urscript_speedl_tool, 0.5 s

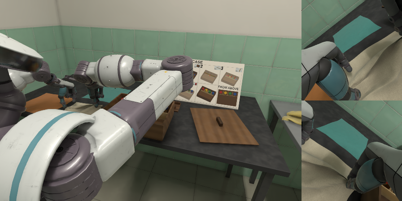R -297 479 951, 0 100 1, 22 -1 97, 0, tips 21 47 154, 25 65 155, 9 56 78. L -479 499 997, 0 100 1, -38 1 -92, 33, tips 21 -21 153, 21 -95 155, 9 -54 93. Base. Camera 1334, 1 43 90, 100 -3 0

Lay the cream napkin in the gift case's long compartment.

speedl(in_tool([0.000, 0.000, 0.000, 0.00, 0.00, 0.00]), a=5) # right
rq_move(255) # right
set_thumb([0.000, 0.000, 0.000]) # right
set_index([0.000, 0.000, 0.000]) # right
set_middle([0.000, 0.000, 0.000]) # right
speedl(in_tool([0.005, 0.000, 0.034, 0.00, 0.00, 0.00]), a=5) # left
rq_move(178) # left
set_thumb([0.000, 0.000, 0.000]) # left
set_index([0.000, 0.000, 0.000]) # left
set_middle([0.000, 0.000, 0.000]) # left
set_base([0.000, 0.000, 0.000])
